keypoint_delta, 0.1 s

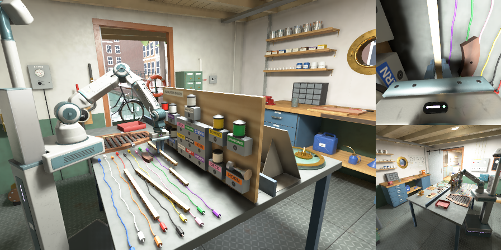R -180 449 1106, -1 100 0, -85 -1 -53, 15. Base. Camera 1348, -1 25 97, 100 2 0

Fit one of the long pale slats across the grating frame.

R477460509486500493514500506 B500500500
